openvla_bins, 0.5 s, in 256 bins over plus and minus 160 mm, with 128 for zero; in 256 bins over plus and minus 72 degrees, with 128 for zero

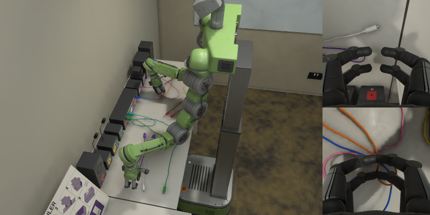R -3 -102 2070, 29 74 61, 42 47 -77, 0, tips 19 -5 131, 18 5 131, -18 7 132, -18 -6 132. L -143 396 1504, 4 71 70, -23 69 -69, 14, tips 19 15 130, 18 -15 130, -18 -16 130, -18 15 130. Base. Camera 2249, -4 -72 -70

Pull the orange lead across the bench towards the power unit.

126 142 128 140 168 162 0 128 128 128 128 128 128 128 128 128 128 128 128 128 128 128 128 128 128 29 128 128 128 128 128 128 128 128 128 128 128 128 128 128 128
